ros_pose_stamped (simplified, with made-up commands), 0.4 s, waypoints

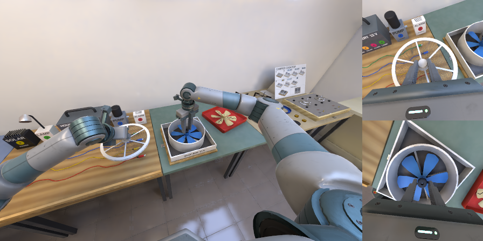R 632 -230 78, 0 0 -100, 37 -93 0, 39. L 612 113 156, 60 -14 -78, -23 -97 0, 31. Camera 137 -27 610, 72 -24 -65, -32 -95 0
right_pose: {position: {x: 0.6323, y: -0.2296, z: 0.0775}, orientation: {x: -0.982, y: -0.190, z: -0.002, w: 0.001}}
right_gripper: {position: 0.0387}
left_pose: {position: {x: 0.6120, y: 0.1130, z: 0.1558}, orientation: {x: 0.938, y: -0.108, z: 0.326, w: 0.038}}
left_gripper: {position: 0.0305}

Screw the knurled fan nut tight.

right_pose: {position: {x: 0.6323, y: -0.2296, z: 0.0775}, orientation: {x: -0.775, y: -0.632, z: -0.003, w: 0.001}}
left_pose: {position: {x: 0.6118, y: 0.1127, z: 0.1562}, orientation: {x: 0.938, y: -0.108, z: 0.327, w: 0.038}}
left_gripper: {position: 0.0206}
